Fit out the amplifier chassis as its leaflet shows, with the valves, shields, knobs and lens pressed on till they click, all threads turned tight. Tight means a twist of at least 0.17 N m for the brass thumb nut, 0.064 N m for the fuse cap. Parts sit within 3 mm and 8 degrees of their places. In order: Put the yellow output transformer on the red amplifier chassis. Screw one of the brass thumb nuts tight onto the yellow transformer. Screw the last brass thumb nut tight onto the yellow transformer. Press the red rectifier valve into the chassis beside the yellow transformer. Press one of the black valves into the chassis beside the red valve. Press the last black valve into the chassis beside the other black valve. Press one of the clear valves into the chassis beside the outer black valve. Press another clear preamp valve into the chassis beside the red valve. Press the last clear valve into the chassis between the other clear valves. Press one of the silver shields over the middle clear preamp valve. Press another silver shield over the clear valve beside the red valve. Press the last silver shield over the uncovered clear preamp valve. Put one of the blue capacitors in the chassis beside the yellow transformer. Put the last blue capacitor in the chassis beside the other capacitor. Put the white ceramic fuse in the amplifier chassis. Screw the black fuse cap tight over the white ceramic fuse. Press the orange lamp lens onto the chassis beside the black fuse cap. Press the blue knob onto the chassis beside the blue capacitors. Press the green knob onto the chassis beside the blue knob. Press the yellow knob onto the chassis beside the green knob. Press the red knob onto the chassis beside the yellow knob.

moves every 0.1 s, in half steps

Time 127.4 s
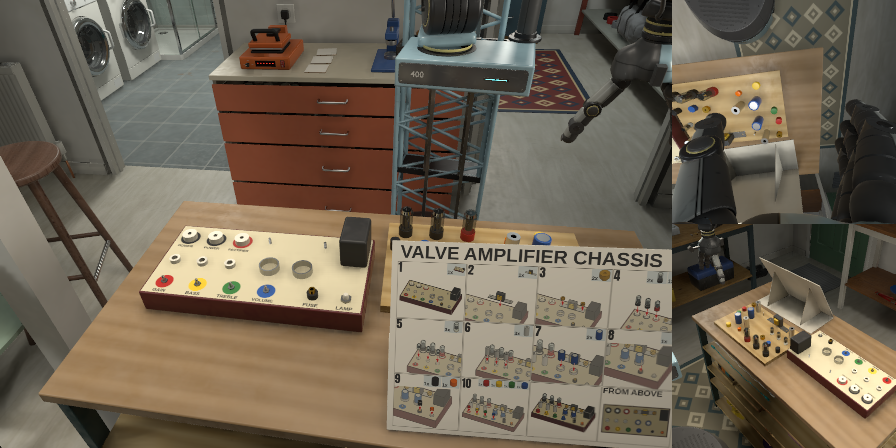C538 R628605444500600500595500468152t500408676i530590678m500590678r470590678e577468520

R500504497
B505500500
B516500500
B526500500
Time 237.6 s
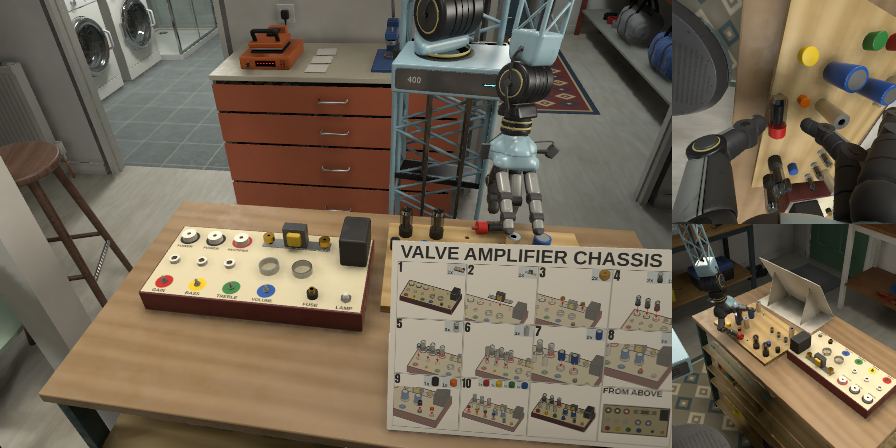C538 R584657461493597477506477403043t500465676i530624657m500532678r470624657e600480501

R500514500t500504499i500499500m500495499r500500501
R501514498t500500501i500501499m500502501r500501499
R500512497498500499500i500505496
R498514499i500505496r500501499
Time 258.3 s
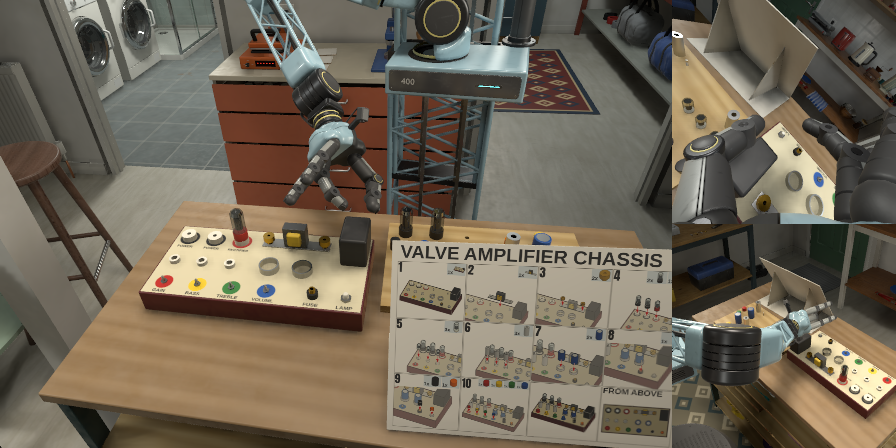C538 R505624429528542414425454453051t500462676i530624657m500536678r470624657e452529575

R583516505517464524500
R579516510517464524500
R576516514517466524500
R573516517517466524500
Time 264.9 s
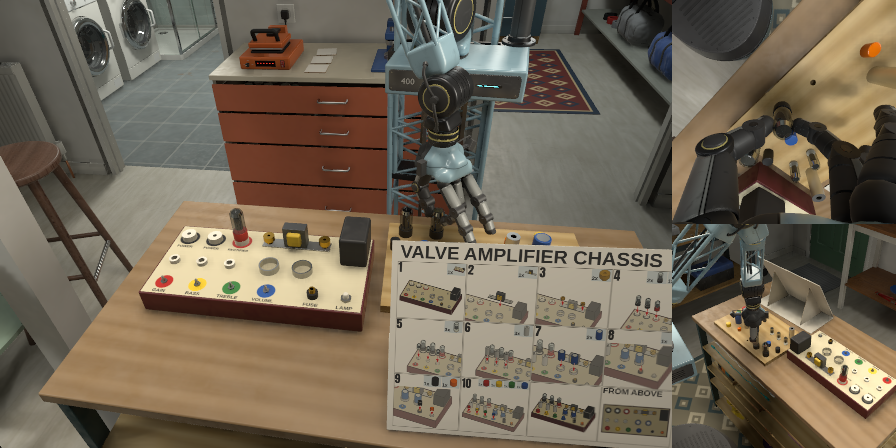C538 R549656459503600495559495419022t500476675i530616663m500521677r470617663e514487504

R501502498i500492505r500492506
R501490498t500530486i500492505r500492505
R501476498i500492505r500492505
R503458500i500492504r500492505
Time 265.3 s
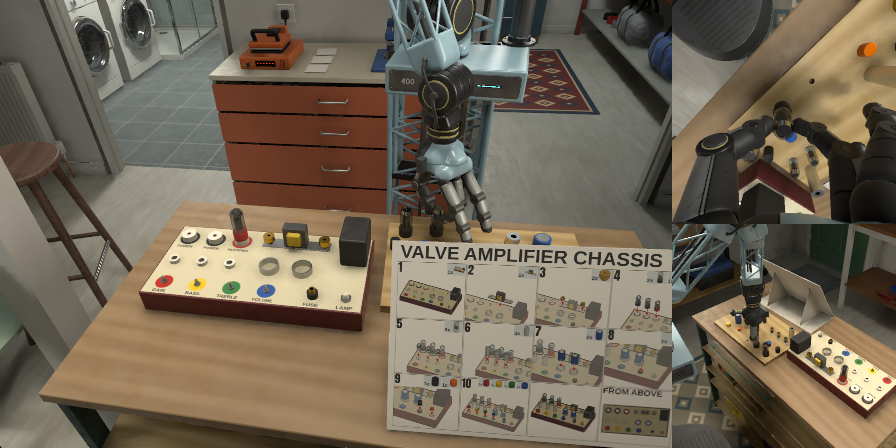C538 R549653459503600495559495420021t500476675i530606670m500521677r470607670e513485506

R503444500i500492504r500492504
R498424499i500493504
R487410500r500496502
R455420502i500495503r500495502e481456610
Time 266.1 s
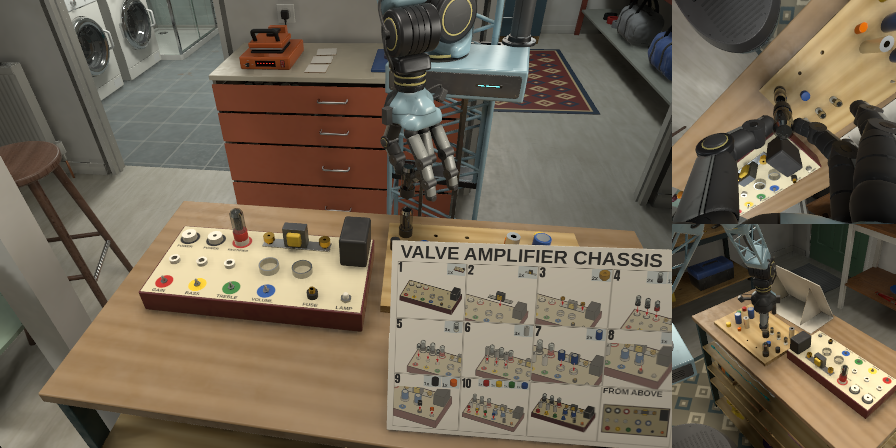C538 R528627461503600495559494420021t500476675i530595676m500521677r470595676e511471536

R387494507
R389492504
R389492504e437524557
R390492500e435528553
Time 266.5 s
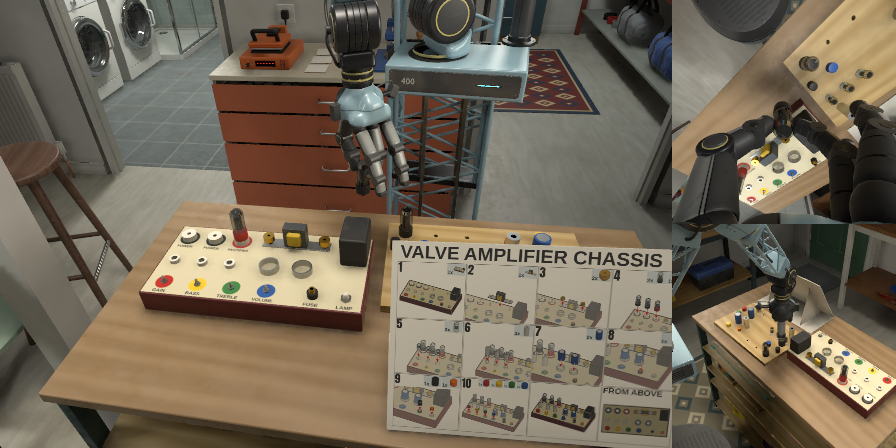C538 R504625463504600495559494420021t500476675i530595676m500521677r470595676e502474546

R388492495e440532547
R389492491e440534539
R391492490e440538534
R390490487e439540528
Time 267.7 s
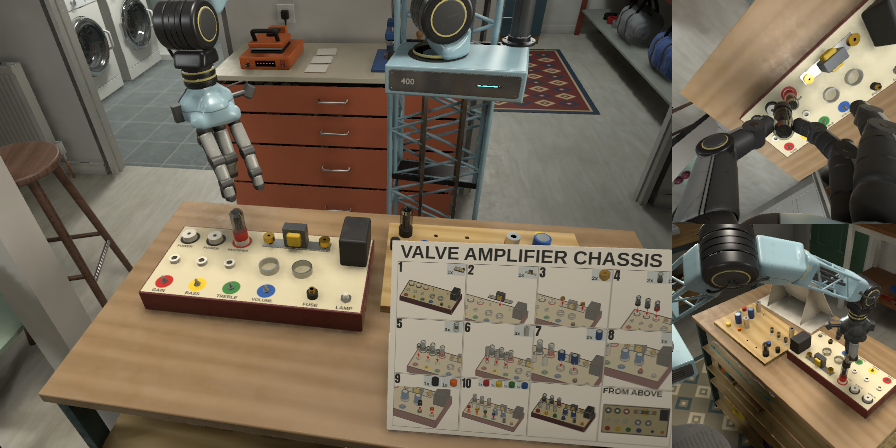C538 R434619453504600495559494420021t500476675i530595676m500521677r470595676e473498551

R434566483e443580482
R468584489e453570483
R492582494e463558488
R506562499e471544495
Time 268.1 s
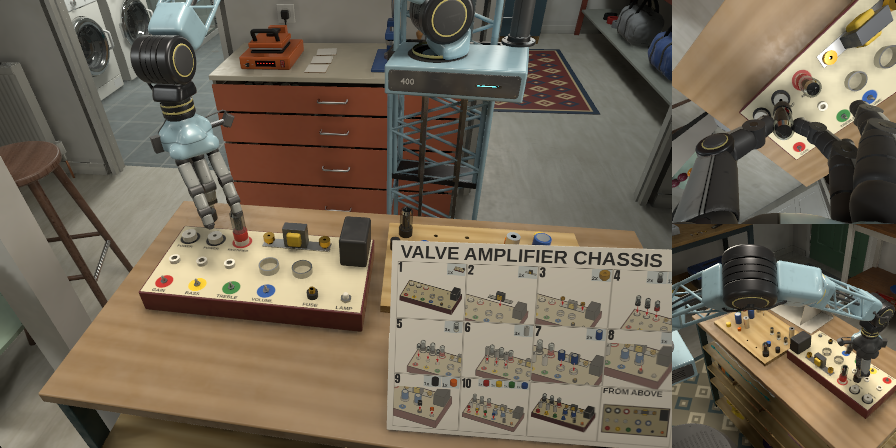C538 R424634451504600496559494419021t500476675i530595676m500521677r470595676e465509546

R506540499
R504520498
R504512498
R504506498
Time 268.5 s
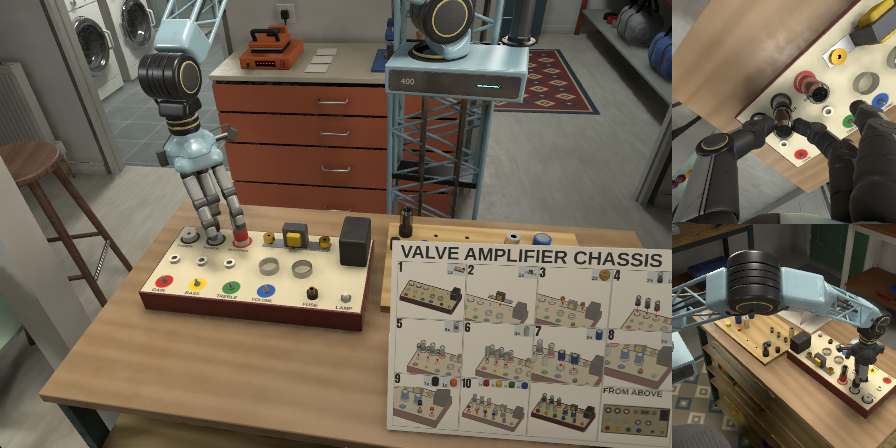C538 R424640451503600495559494419021t500476675i530595676m500521677r470595676e464512545

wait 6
R503500500
hold
hold
hold
R502500501502500501500
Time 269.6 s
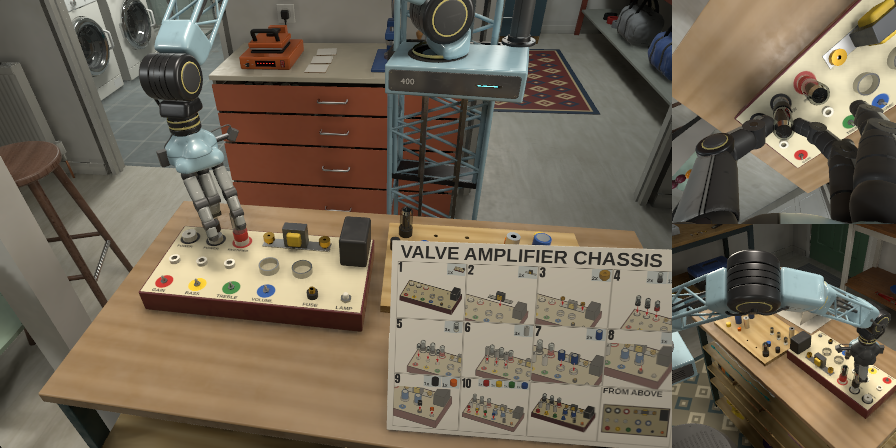C538 R424640451503600495559494419021t500476675i530595676m500521677r470595676e464512545

R502502501
R502506501
R500510500
R501512498
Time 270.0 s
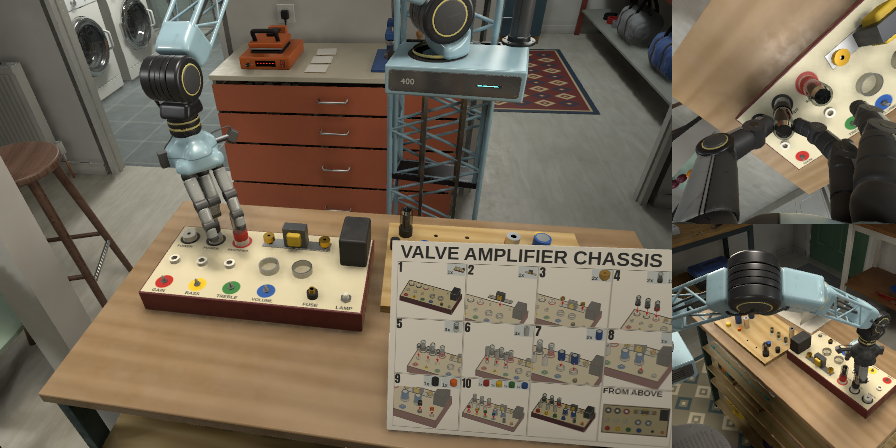C538 R424641451503600496559495419021t500476675i530595676m500521677r470595676e464512545

R503512500
R503512500
R503514500
R503518500
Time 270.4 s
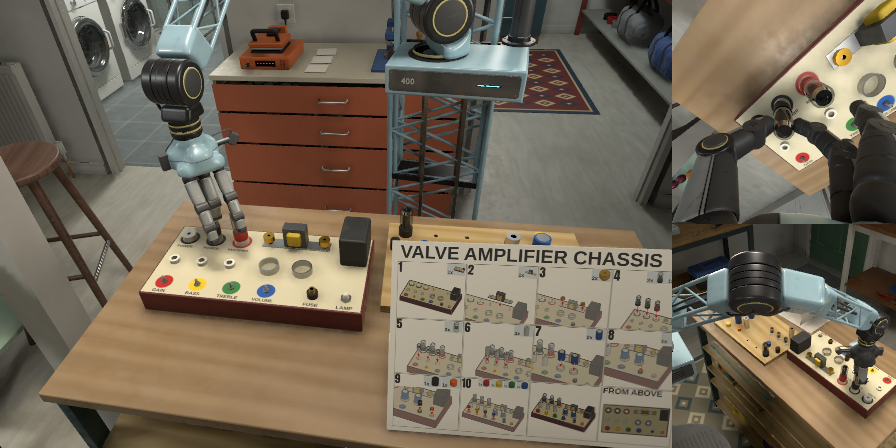C538 R424642451503600496559495419021t500476675i530595676m500521677r470595676e463512544

R503520500
R503520500
R503524500
R502526501
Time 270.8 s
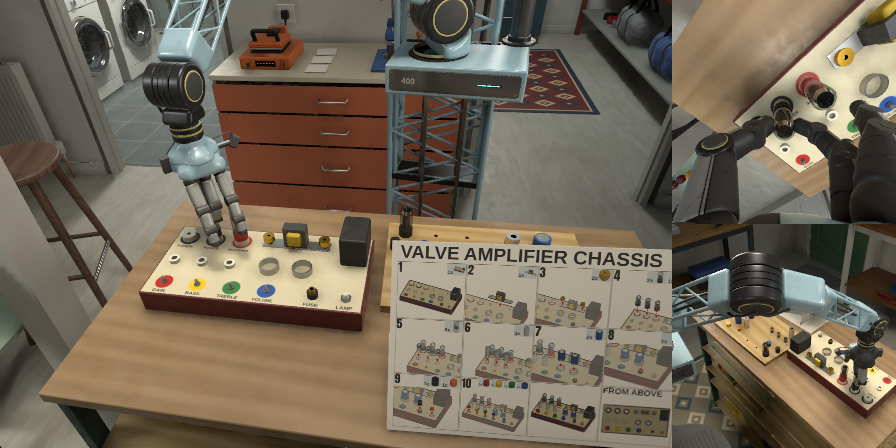C538 R424644451502600496559495419021t500477674i530595676m500521676r470595676e463513544

R500526500
R503528500
R503532500
R503536500
R501504498500500500500
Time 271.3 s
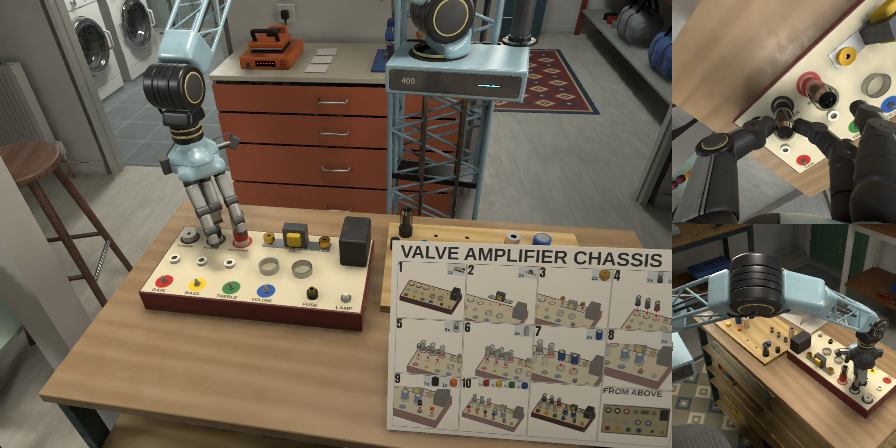C538 R424644451502600495559495419021t500477674i530595676m500522676r470595676e463514544

hold
hold
hold
hold
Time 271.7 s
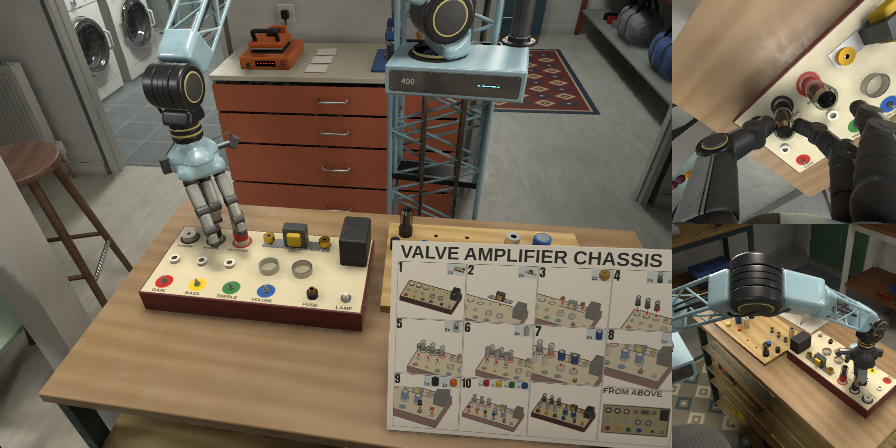C538 R424644451502600495559495419021t500477674i530595676m500521676r470595676e463513544

hold
R503508500502500501500
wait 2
R503508500
hold
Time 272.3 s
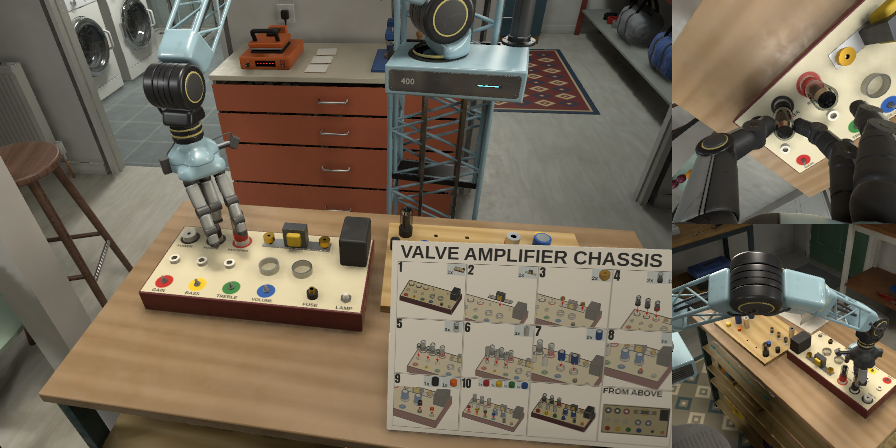C538 R424644451502600496559495419022t500477674i530595676m500522676r470595676e464513544

hold
R503504500t500515494m500476490
R503502500t500499500m500499500
R503500500m500500501
Rm500501500
R503500500t500500499
R503498500
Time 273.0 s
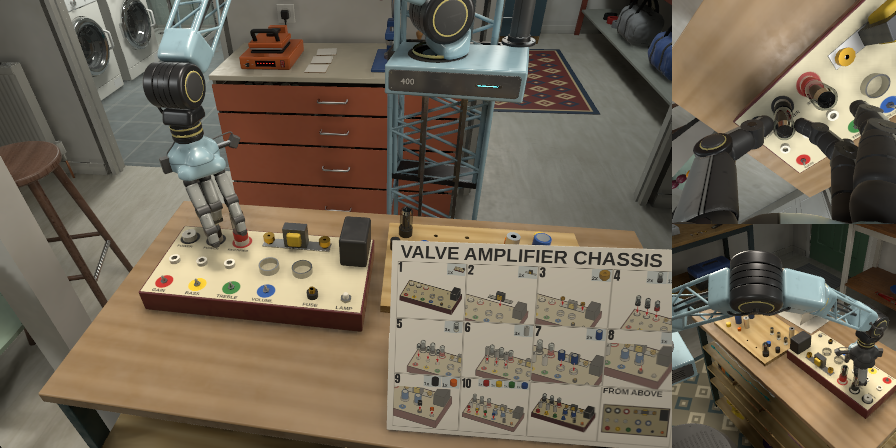C538 R424644451502600496559495419027t500474674i530595676m500524677r470595676e464512544

R503484500t500496500i500502499m500504500r500502499
R503468500t500489501i500515492m500510500r500515492
R508444499t500487501i500517491m500512500r500517491
R518430499t500491501i500516490m500508501r500516490
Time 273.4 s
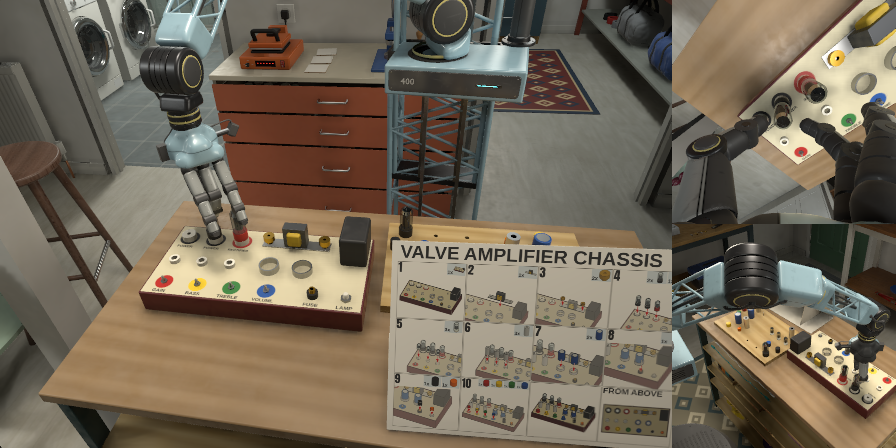C538 R425635451502600496559495419047t500464675i530609669m500534677r470610668e466509545

R550438504501498498500t500496501i500516489r500515489e513472528
R583460508501496498500i500513490r500512491e516470528
R601486509500496500500r500509493
R606504508500496500500i500503497
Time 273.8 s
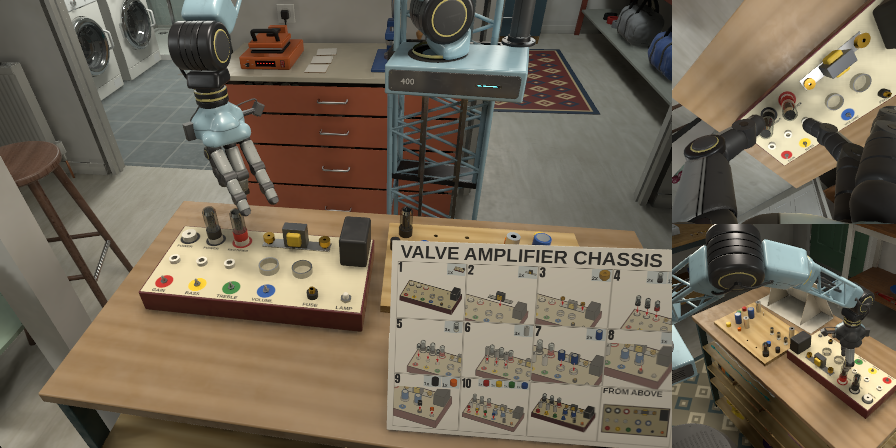C538 R442628453502600496561495421051t500462676i530621660m500536678r470624658e473498548

R608514509501494498500i500504496
R607516511
R607516511500496497500i500505496e509486507
R608516509500494497500i500503497e507490508
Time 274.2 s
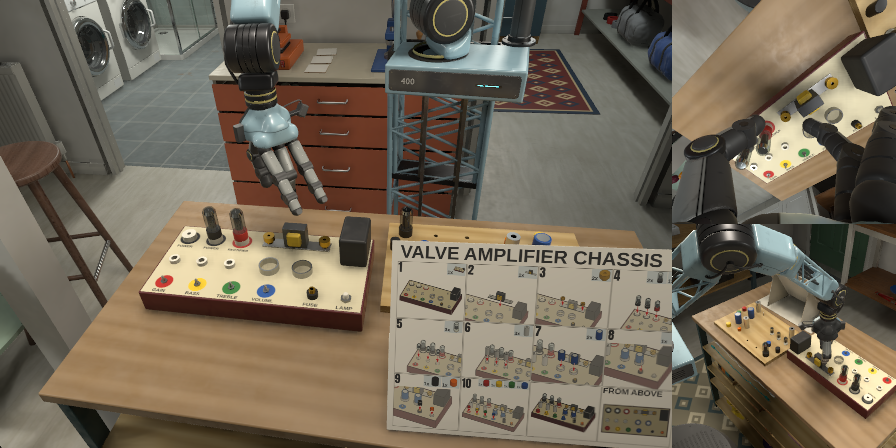C538 R464630455502600496564495423051t500462676i530623658m500536678r470624657e481490547

R607516511501494498500i500503497e510490503
R607516511501496498500i500501499
R608516509501496498500
R607516511501494498500
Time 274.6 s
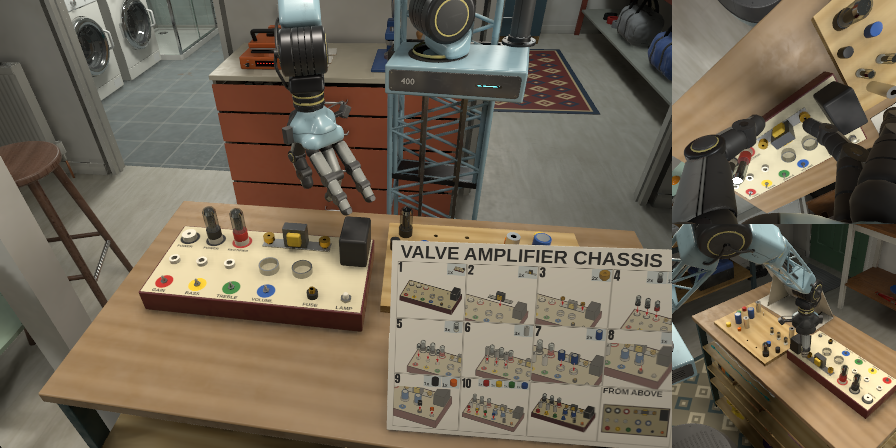C538 R487634458503600496566495425051t500462676i530625657m500536678r470624657e488485543

R605516510500494497500
R608516509500496497500e515490491
R607516511501496498500e516492487
R608518509500494500500e518492484
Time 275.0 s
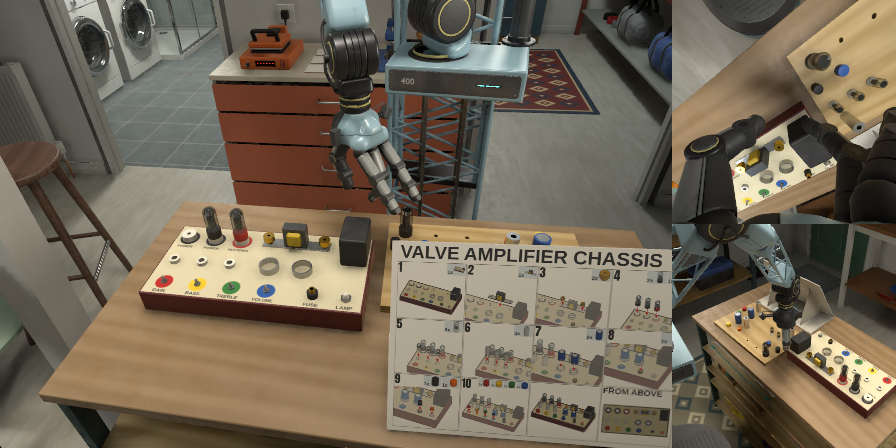C538 R509636460503600496569495428051t500462676i530625657m500536678r470624657e496481536

R605518510500494500500
R605518510501496498500
R591522508501496498500
R572530506
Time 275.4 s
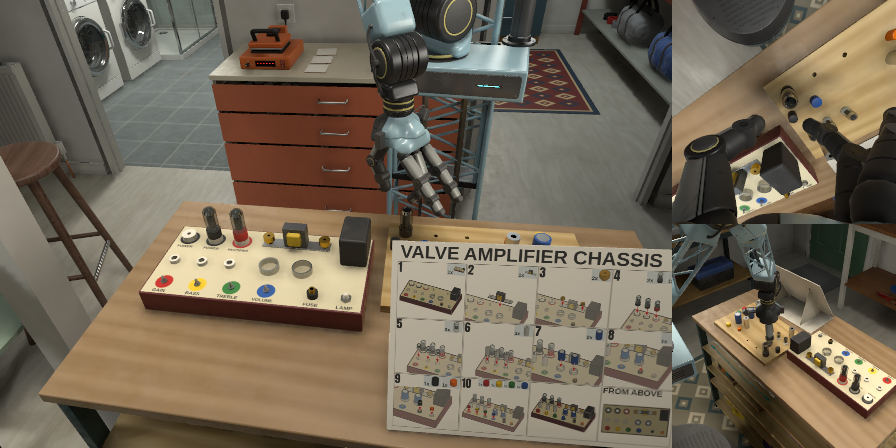C538 R529640462503600497571495430051t500462676i530625657m500536678r470624657e505478527

R542532502500498497500
R516530500
R501520498
R501512498
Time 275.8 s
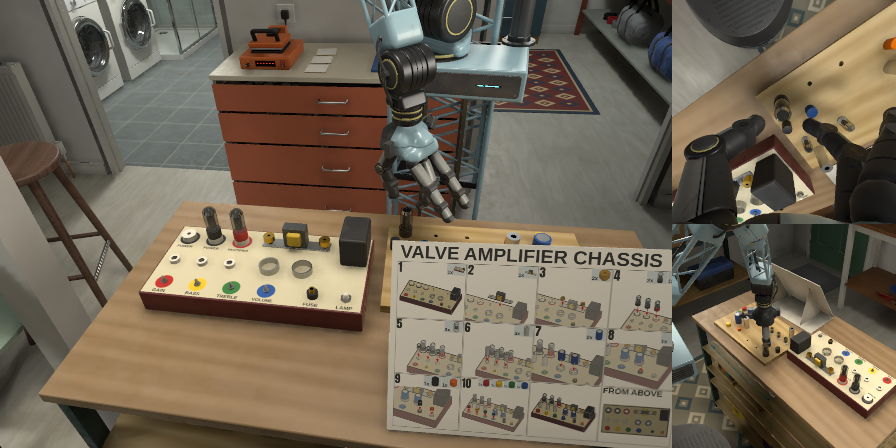C538 R532645462505600497572494431051t500462676i530625657m500536678r470624657e506480522

hold
hold
hold
hold
hold
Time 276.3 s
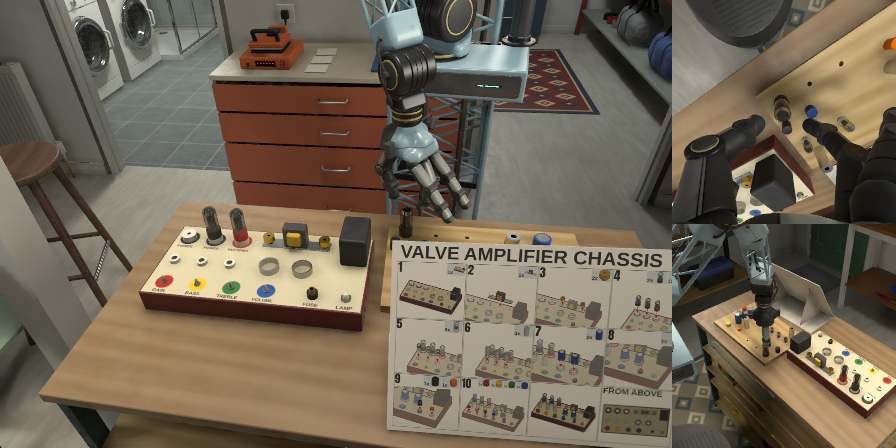C538 R532645462505600496572494431051t500462676i530625657m500536678r470624657e506480521

R503506500
hold
hold
hold
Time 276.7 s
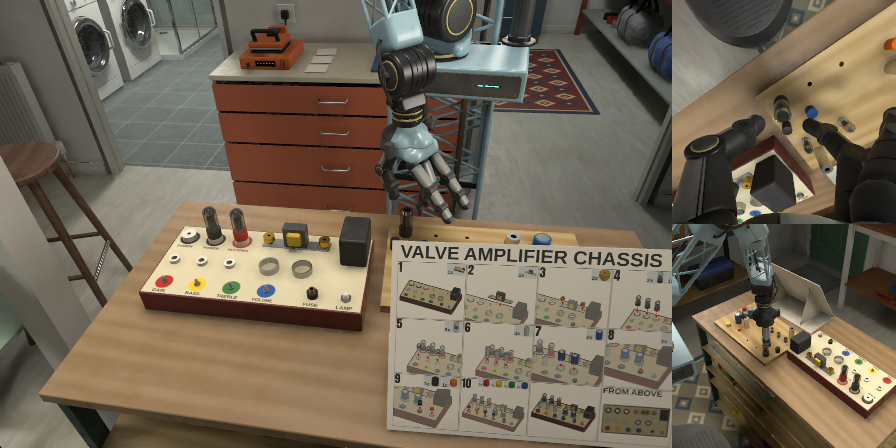C538 R532645462505600496572494431051t500462676i530625657m500536678r470624657e506480521

R501518498t500503500m500497500
R503532500500500503500t500507500m500493500
R503542500t500510500m500490500
R504542498t500511500m500489500e478522485
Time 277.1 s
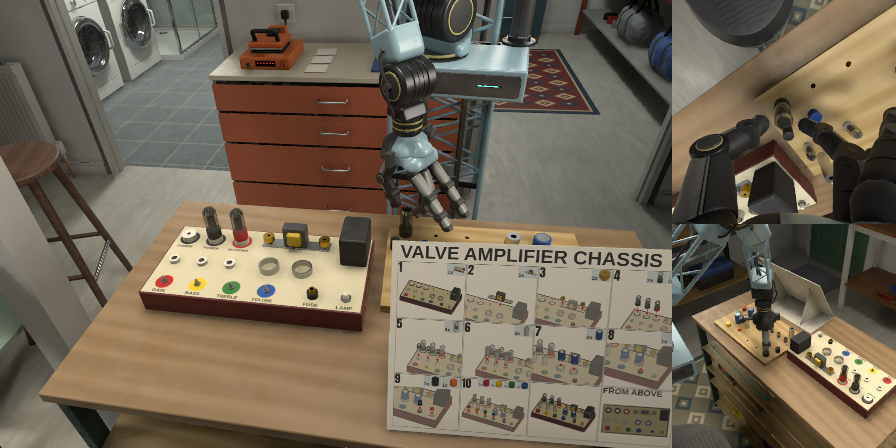C538 R532651462504600497572495431036t500469676i530625657m500528678r470624657e507483516

R503538500t500511500m500489500e473522492
R500530500t500508498i500498502m500489497r500498501
R503516500t500518493i500494505m500473488r500495504
Rt500527487i500493506m500458477r500493506
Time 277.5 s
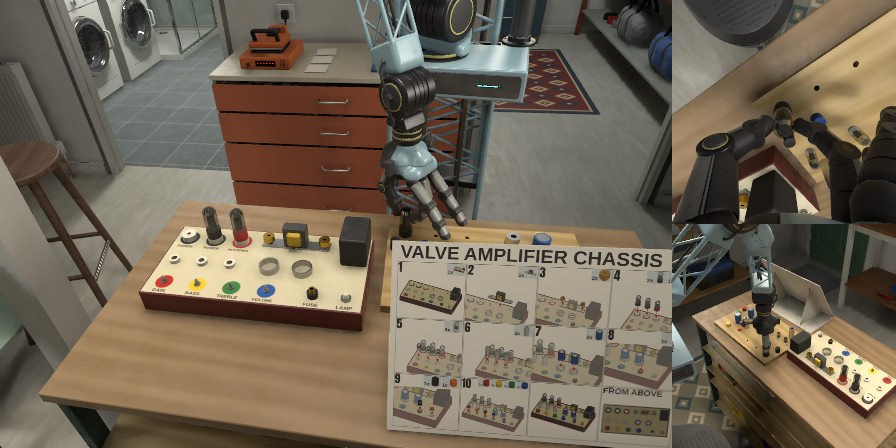C538 R532656462504600496572495430023t500476675i530621660m500522677r470621660e506486512

R503508500500498500500t500528487i500492506m500457477r500492506
Rt500530486i500492506m500455475r500492506
Ri500492506r500492506
R503504500i500492505r500492505
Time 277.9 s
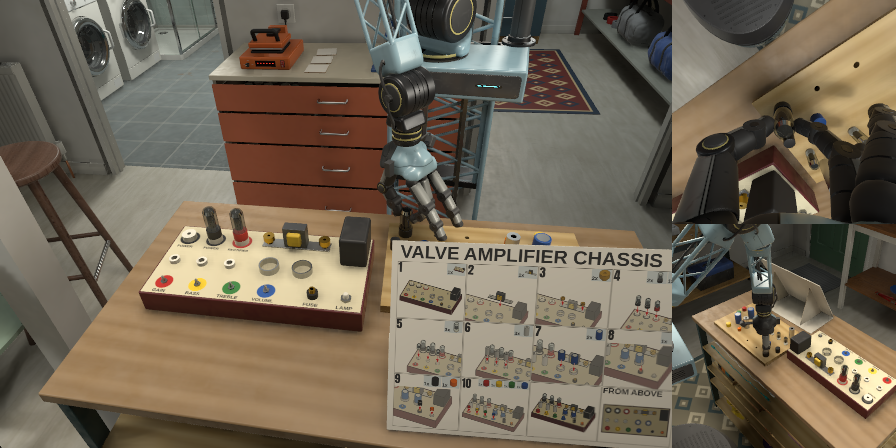C538 R532656462504600496572495431022t500477675i530612667m500522677r470611668e506486512

R503494500i500492505r500492505
R503478500i500492505r500492505
R501460498i500492505r500492505
R497448498500502500500i500493504r500492504
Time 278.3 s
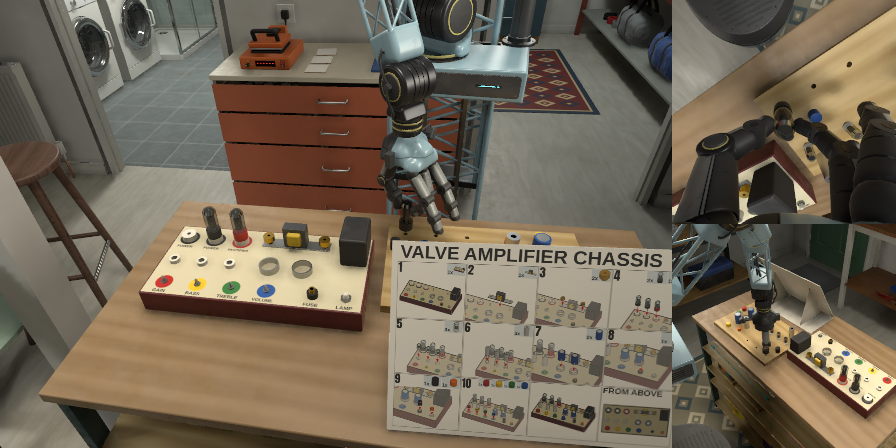C538 R532649462504600496572495431022t500477675i530602674m500522677r470601674e507483516

R470446496500504500500
R439448493500506500500
R414458493500508500500i500498501r500497501e439500587
R401470490500510500500
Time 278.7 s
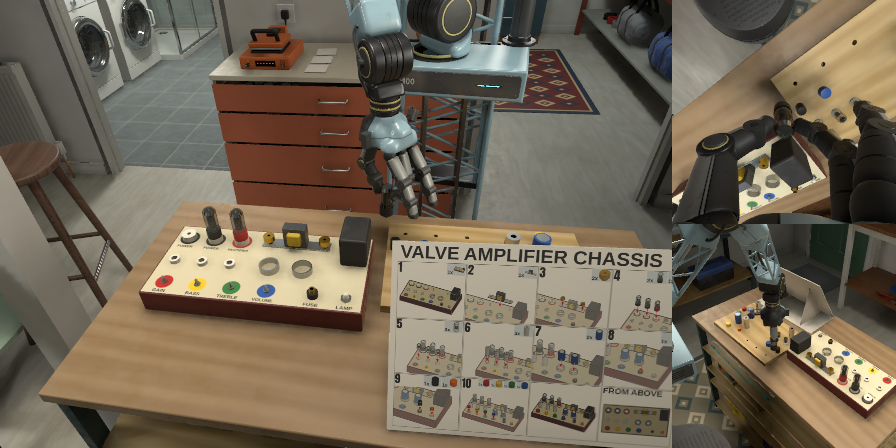C538 R518638461503600496569495428022t500477675i530598675m500522677r470596676e502479530

R395476490500512500500
R395476490500512500500
R397474492500512500500
R395476490502510501500
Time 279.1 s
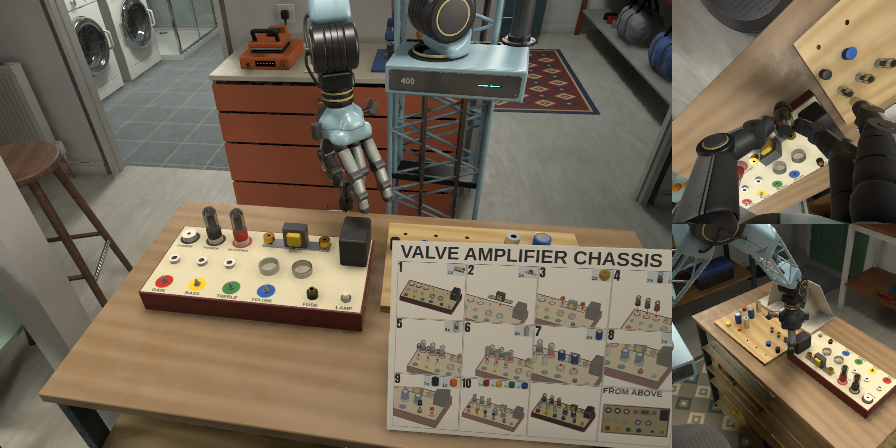C538 R495632460504600495562494422022t500477675i530598676m500522677r470595676e495480541

R395476490502510501500e450526550
R396474489500512503500e451528548
R395474490499512502500e454528542
R398474490500510500500e457528535
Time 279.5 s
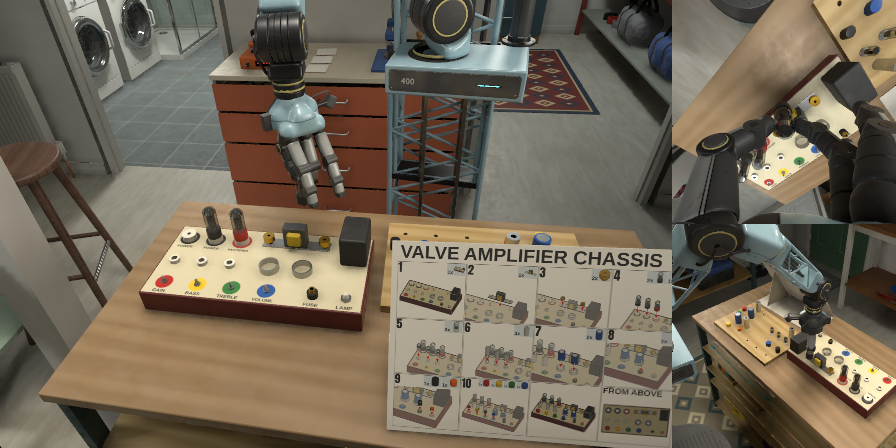C538 R472626458503600495556494417022t500477675i530598676m500522677r470595676e488484548

R396476489500510500500e456530529
R396476489500512503500e457534525
R395474490500512503500
R398474490500510503500
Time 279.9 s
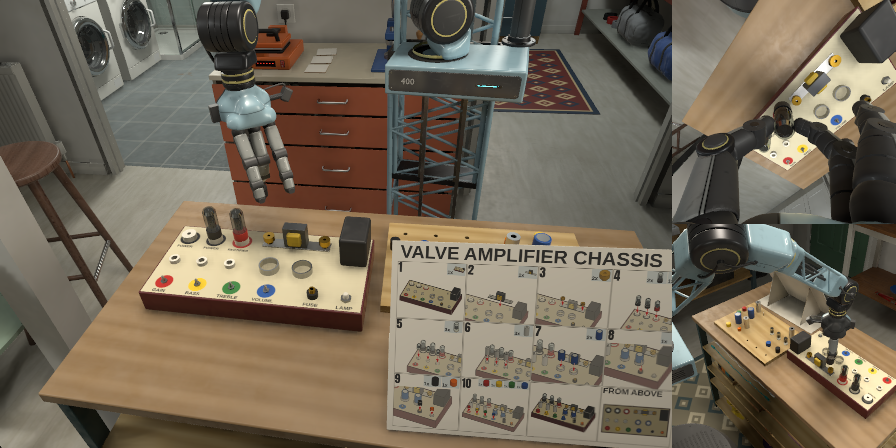C538 R450620457503600495549494413022t500477675i530598676m500522677r470595676e482488551

R398474490500510503500
R398474490500512500500
R395476490500512500500
R394480492500510503500e452554500
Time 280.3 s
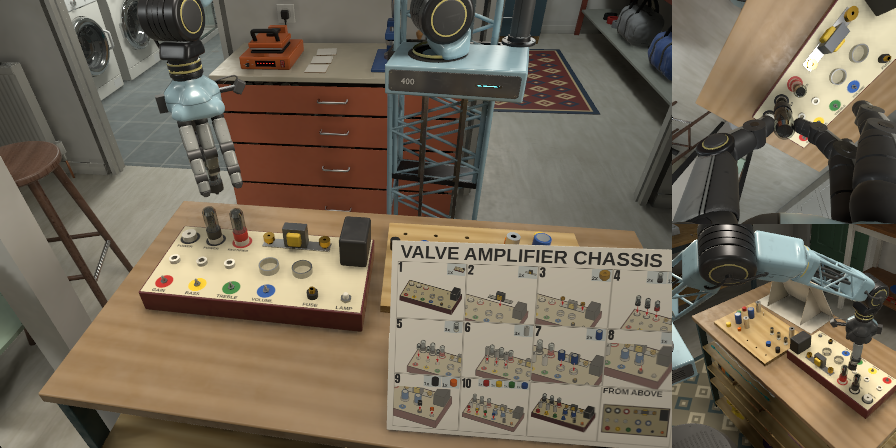C538 R427615455503600495542494409022t500477675i530598676m500522677r470595676e476494551

R398494490500510503500e447564493
R405516491500510503500
R434556493500508503500
R468590495
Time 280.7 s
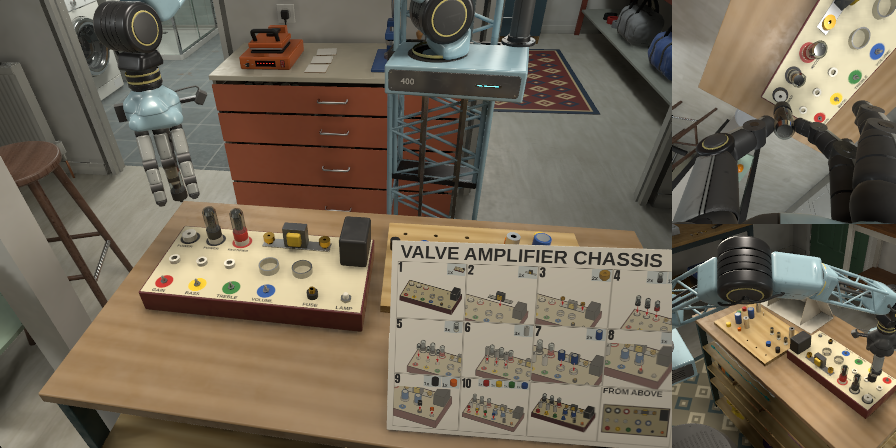C538 R409621454502600495536495407022t500477675i530598676m500522677r470595676e468505548

R492598497
R502586497e463560496
R506560499e468548502
R506536499e476536504
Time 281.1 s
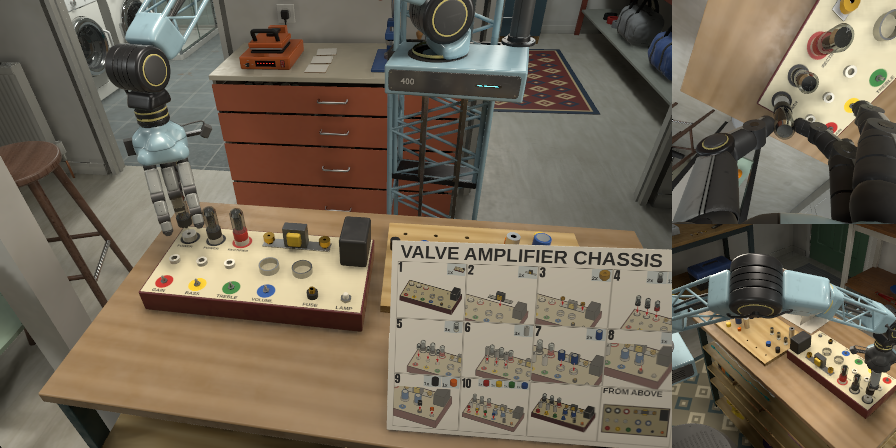C538 R409637454502600495536495407022t500477675i530598676m500522677r470595676e463513545

R504518498e482528503
R504512498e485524503
R503506500e486520504
Re487520507
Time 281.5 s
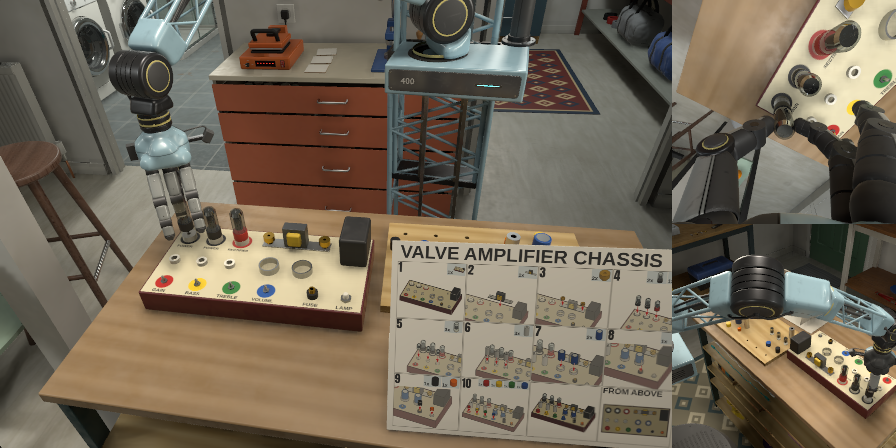C538 R409639454501600495536495407022t500477675i530598676m500522677r470595676e462514544

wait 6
R503500500
hold
hold
R501500498
hold
R503506500498500499500
R502510501
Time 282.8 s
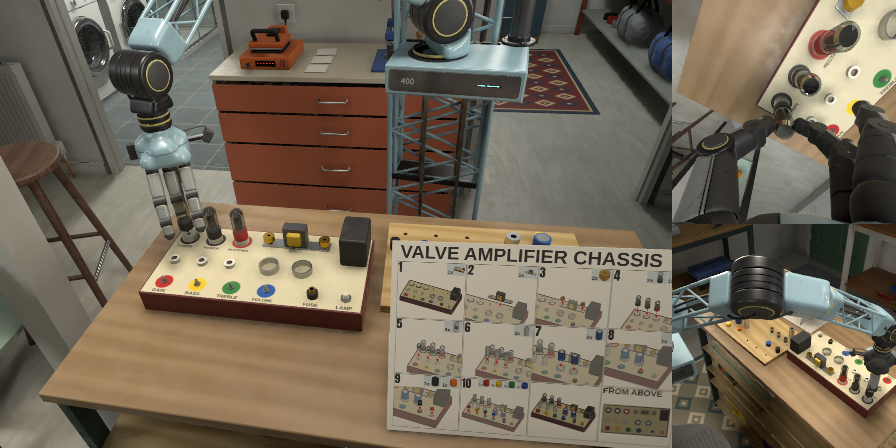C538 R409639454502600495536494407022t500477675i530598676m500522677r470595676e462514545

R502512501498500499500
R503512500
R504514498
R501514498
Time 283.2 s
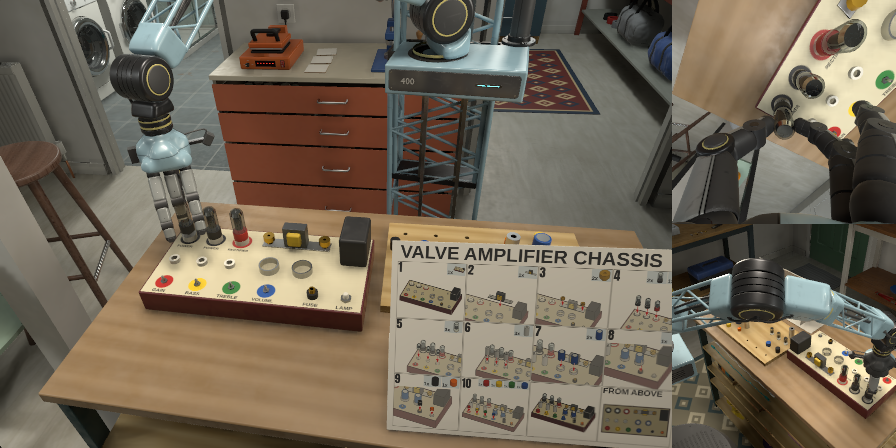C538 R409641454502600494536494407022t500477675i530598676m500522677r470595676e461516545

R501514498
R503516500
R504518498
R504520498
